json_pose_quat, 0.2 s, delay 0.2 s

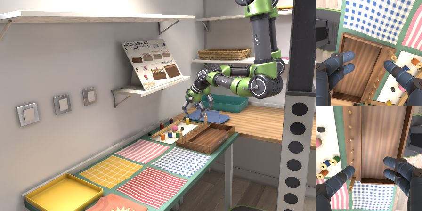R 384 -88 212, 1 -1 -100, -100 4 -1, 50, tips 0 -34 145, 12 33 147, -12 33 147. L 386 86 213, 2 0 -100, 100 4 2, 50, tips 0 34 145, 12 -33 146, -12 -33 146. Base. Camera -57 1356 670, 44 -85 -28, -89 -44 -6
{"right": {"position": [0.384, -0.088, 0.212], "rotation": [0.001, -0.691, 0.723, -0.006], "gripper": 0.050, "thumb": [0.000, -0.034, 0.145], "index": [0.012, 0.033, 0.147], "middle": [-0.012, 0.033, 0.147]}, "left": {"position": [0.386, 0.086, 0.213], "rotation": [0.006, 0.692, 0.722, 0.006], "gripper": 0.050, "thumb": [0.000, 0.034, 0.145], "index": [0.012, -0.033, 0.146], "middle": [-0.012, -0.033, 0.146]}, "base": [0.000, 0.000, 0.000]}

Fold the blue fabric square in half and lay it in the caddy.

{"right": {"position": [0.384, -0.085, 0.213], "rotation": [-0.002, -0.707, 0.707, 0.000]}, "left": {"rotation": [0.004, 0.708, 0.706, 0.000], "gripper": 0.051, "index": [0.012, -0.033, 0.147], "middle": [-0.012, -0.033, 0.147]}}
